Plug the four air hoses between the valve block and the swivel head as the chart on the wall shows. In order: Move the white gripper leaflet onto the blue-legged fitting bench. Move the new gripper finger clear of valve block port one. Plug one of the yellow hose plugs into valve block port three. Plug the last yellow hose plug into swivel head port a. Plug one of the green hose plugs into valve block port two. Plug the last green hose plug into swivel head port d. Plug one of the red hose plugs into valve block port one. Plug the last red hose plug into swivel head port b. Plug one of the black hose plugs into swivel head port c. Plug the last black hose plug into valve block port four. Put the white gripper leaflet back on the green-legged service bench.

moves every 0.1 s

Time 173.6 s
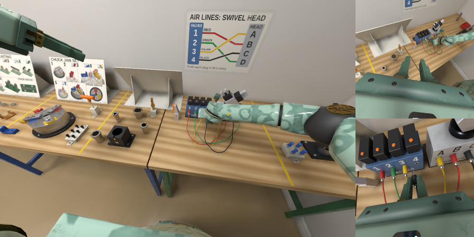C545 R541622369509575566599500486013e587552290 L432529333557564551567500426026e364531256

R510507504
R505508506
R501506507
R500503506
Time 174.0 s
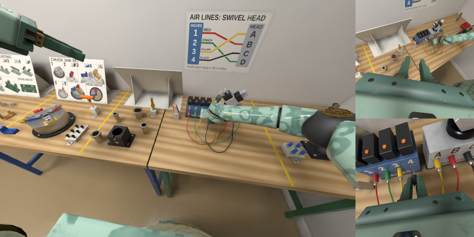C545 R544625372509575565599500486013e586555290 L432529333557564551567500426026e364531256

R501500505
R501499505
R501499506
R501499506
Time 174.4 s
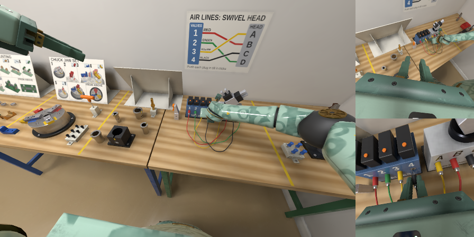C545 R544626375509575565599500486013e585556290 L432529333557564551567500426026e364531256

R501499507
R501499507
R501498507
hold
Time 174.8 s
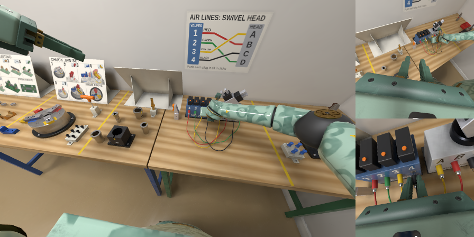C545 R545626376509576565599500485013e583556291 L432529333557564551567500426026e364531256

hold
R501499507501500496500
R501499511501500492500
R501500511500500491500
